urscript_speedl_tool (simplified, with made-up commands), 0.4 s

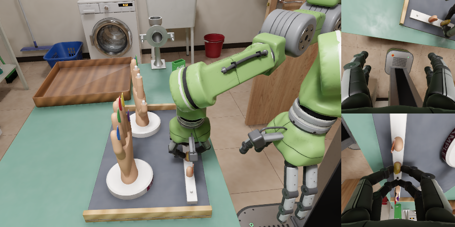R 31 456 465, -2 94 34, -100 0 -6, 10, tips 19 -14 146, 18 13 146, -18 5 145, -18 -6 145. L 179 379 302, -14 99 9, -22 -12 97, 126, tips 18 74 147, 18 -74 147, -18 -74 147, -18 74 147. Base. Camera 1366, -2 59 81, 100 3 0

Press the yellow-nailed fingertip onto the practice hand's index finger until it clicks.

right: speedl(in_tool([-0.015, 0.002, -0.033, 0.00, 0.00, 0.00]), a=5)
right: rq_move(255)
right: set_thumb([0.000, 0.007, -0.006])
right: set_index([0.000, -0.009, -0.007])
right: set_middle([0.000, -0.008, -0.008])
right: set_ring([0.000, 0.007, -0.008])
left: speedl(in_tool([0.000, 0.000, 0.000, 0.00, 0.00, 0.00]), a=5)
left: rq_move(0)
left: set_thumb([0.000, 0.000, 0.000])
left: set_index([0.000, 0.000, 0.000])
left: set_middle([0.000, 0.000, 0.000])
left: set_ring([0.000, 0.000, 0.000])
set_base([0.000, 0.000, 0.000])
